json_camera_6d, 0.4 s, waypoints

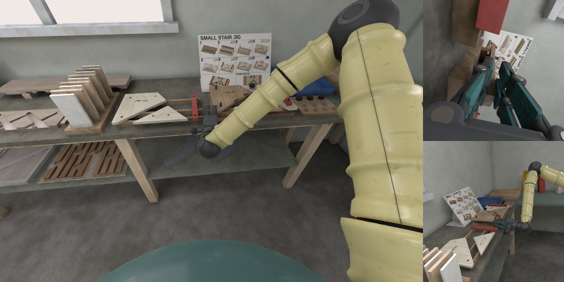R -1 -141 775, 3 -71 70, 1 -70 -71, 12. Base. Head -2 45. Camera 494, 0 -71 -71
{"arm": {"position": [-0.001, -0.141, 0.775], "rotation": [-1.000, -0.028, 0.009, 0.013, -0.702, -0.712], "gripper": 0.012}, "base": [0.000, 0.000, 0.000], "head": [-0.041, 0.784]}

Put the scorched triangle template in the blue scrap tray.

{"arm": {"position": [-0.001, -0.170, 0.748], "rotation": [-1.000, -0.015, 0.021, -0.006, -0.681, -0.732], "gripper": 0.007}, "base": [0.000, 0.000, 0.000], "head": [-0.041, 0.783]}
